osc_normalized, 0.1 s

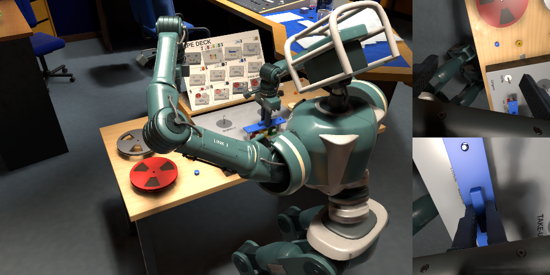R 335 -95 139, 0 -1 -100, 96 -27 0, 13. L 369 299 374, 0 0 -100, 76 -65 0, 110. Base. Camera -332 768 838, 62 -52 -59, -65 -76 -2

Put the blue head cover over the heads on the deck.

[0.000, 0.000, -0.019, 0.000, 0.000, 0.000, 1.00, 0.000, 0.000, 0.000, 0.000, 0.000, 0.000, -1.00, 0.000, 0.000, 0.000]
